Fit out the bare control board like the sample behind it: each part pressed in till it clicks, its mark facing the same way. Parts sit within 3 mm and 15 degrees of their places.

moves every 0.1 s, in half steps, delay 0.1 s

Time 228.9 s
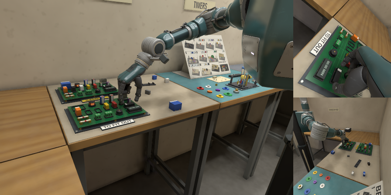C522 R487571411500600499415499447028t515516625i515576626m506543574r490541565l479540557e573496467

Rr500500501l500500502
R502500497l500500502
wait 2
R502502497t500506500i500494500l501499501
Rt500511500i500489500
R502502497t500504499i500496499
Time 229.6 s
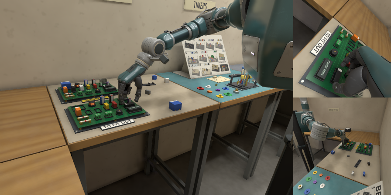C522 R487571411500600499415500447021t515521625i515571626m507543574r490540566l479539560e573496467

Rt501511498i501489498m500500498r500500498l500501498
Rt500503500i500497500m499500500r500499500l500501500
Rt500502501m500500501r500500501
Rt500498501i500503501r500500501l500500501
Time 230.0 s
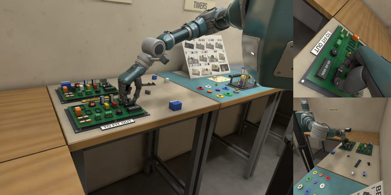C522 R487571411500600499415499447012t515527624i516565625m506543573r490540566l479540559e573496467

R501502498t501507498i501492498m500500499r500501499l500500499
R501504498t500502500i500499500m500501500r500500499l500499500
R502508497i499500500r500499500
R506516499t500502500i500497499r500500501
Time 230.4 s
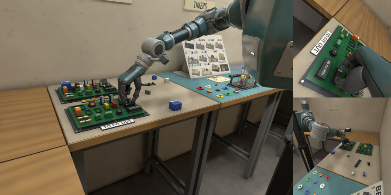C522 R487571411500600499415499447009t515530624i516564625m506544574r490540565l478539559e573496467

R507524500t500506499i500493498m500500498r500500498l500501498
R506530502t501507498i501492498m500500497r500500497l501500497
R508536503t500507498i501490497r500500497l501501497
R508536503t500504499i501493498m500500497r500500497l501501498
